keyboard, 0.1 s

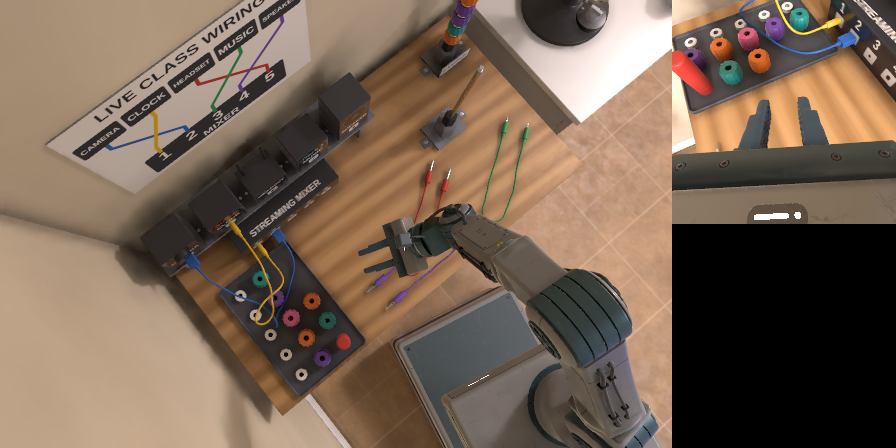R 71 1095 88, -75 62 -23, -30 -1 95, 28. Camera 1206, 0 99 15, 100 0 0

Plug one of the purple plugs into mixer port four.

> d19 f4 s1 q5
